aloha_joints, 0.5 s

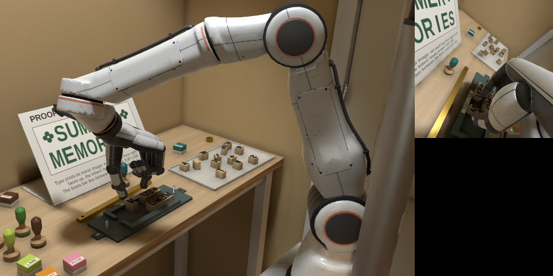R joints -33 15 102 -65 105 96, 513 139 68, -1 -3 -100, 3 -100 3, 25, tips 21 34 177, 22 99 179, 9 62 105, -14 57 94, -30 55 85. Torso joints 372. Base. Camera -209 731 571, 60 -71 -37, -75 -66 5
[-0.574, 0.256, 1.779, -1.138, 1.834, 1.681, 0.19, 0.021, 0.034, 0.177, 0.022, 0.099, 0.179, 0.009, 0.062, 0.105, -0.014, 0.057, 0.094, -0.030, 0.055, 0.085, 0.372, 0.000, 0.000, 0.000]

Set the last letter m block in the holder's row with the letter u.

[-0.355, 0.214, 1.832, -1.143, 1.725, 1.637, 0.21, 0.022, 0.032, 0.177, 0.022, 0.101, 0.179, 0.009, 0.061, 0.104, -0.014, 0.057, 0.094, -0.030, 0.056, 0.085, 0.372, 0.000, 0.000, 0.000]
